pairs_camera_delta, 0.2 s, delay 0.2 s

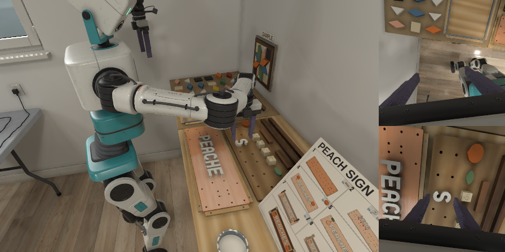R 232 45 951, 8 82 56, 99 -15 8, 66. L -238 -406 1183, 8 82 56, 42 49 -77, 128. Base. Camera 635, -8 -82 -56

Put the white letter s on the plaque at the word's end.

R: position x=+2 y=+21 z=+14 | L: position x=+0 y=+0 z=+0 | base forward=+0 left=+0 turn_left=+0.0
